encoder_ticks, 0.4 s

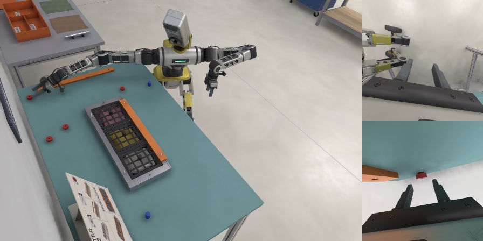R joints 106 100 -102 48 48 -38 -137, 224 -936 44, 21 -86 -47, 97 24 0, 50. L joints 128 48 -110 126 -64 84 -18, 329 164 47, 0 0 -100, 100 1 0, 50. Torso joints 258. Base. Camera 1661 -424 1267, -65 21 -73, 20 98 9
3258,3189,891,2595,2598,1621,485,50,3505,2595,800,3478,1316,3003,1845,50,258,0,0,2048

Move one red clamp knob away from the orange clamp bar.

3212,3096,769,2417,2786,1745,437,50,3505,2595,800,3477,1316,3003,1845,50,258,0,0,2048
